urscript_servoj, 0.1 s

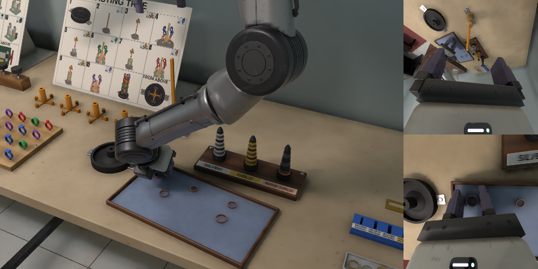R joints -17 18 -78 74 -58 -61 -68, 43 -75 29, 59 -2 -81, -3 -100 0, 33. L joints 23 20 -62 118 46 -102 117, 279 14 319, -20 -18 -96, 67 -74 0, 94. Torso joints 728. Base. Camera -669 -430 670, 77 27 -57, 34 -94 0
servoj([-0.2979, 0.3063, -1.3534, 1.2866, -1.0153, -1.0689, -1.1805]) # right
rq_move(165) # right
servoj([0.4005, 0.3572, -1.0897, 2.0594, 0.8030, -1.7736, 2.0402]) # left
rq_move(0) # left
set_torso([0.728])
set_base([0.000, 0.000, 0.0000])

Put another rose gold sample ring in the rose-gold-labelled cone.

servoj([-0.2943, 0.3008, -1.3530, 1.2724, -1.0158, -1.0615, -1.1744]) # right
set_base([0.000, 0.000, -0.0002])
